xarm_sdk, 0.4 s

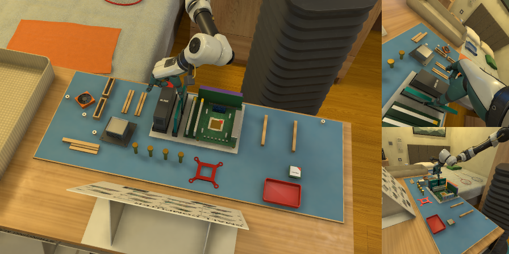R 315 -597 136, 2 -1 -100, -35 -94 1, 64, tips 14 -5 125, 18 100 126, 5 48 95, -10 40 66, -21 39 60. Base. Camera 1094 -679 1113, -54 12 -83, 15 99 5
arm.set_servo_cartesian([314.7, -596.7, 135.5, 179.7, -1.2, -20.4])
arm.set_gripper_position(570)
arm.move_thumb(14.5, -5.2, 124.9)
arm.move_index(18.1, 100.1, 125.8)
arm.move_middle(5.1, 48.3, 94.6)
arm.move_ring(-9.6, 40.4, 66.2)
arm.move_little(-21.0, 39.3, 59.7)
base.move(0.0, 0.0, 0.0)

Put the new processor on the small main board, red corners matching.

arm.set_servo_cartesian([314.6, -596.7, 135.5, 179.6, -1.2, -20.4])
arm.set_gripper_position(619)
arm.move_thumb(15.4, -12.7, 122.7)
arm.move_index(15.2, 105.5, 123.4)
arm.move_middle(6.0, 44.0, 74.1)
arm.move_little(-21.7, 39.3, 59.3)
base.move(-0.1, 0.1, 0.0)
